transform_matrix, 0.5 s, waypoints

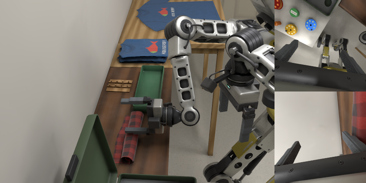R 549 -40 97, 94 -33 -5, -5 2 -100, 110. L 325 254 260, 0 0 -100, 0 -100 0, 110. Camera 668 869 808, -14 -82 -56, -98 20 -4
right matrix: -0.326 -0.051 0.944 0.549 -0.945 0.016 -0.326 -0.040 0.001 -0.999 -0.054 0.097; gripper: 0.110
left matrix: 1.000 0.000 0.000 0.325 0.000 -1.000 0.000 0.254 0.000 0.000 -1.000 0.260; gripper: 0.110

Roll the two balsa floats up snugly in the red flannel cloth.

right matrix: -0.329 -0.051 0.943 0.551 -0.944 0.016 -0.328 -0.040 0.001 -0.999 -0.054 0.087
left matrix: 1.000 0.000 0.000 0.325 0.000 -1.000 -0.001 0.254 0.000 0.001 -1.000 0.260
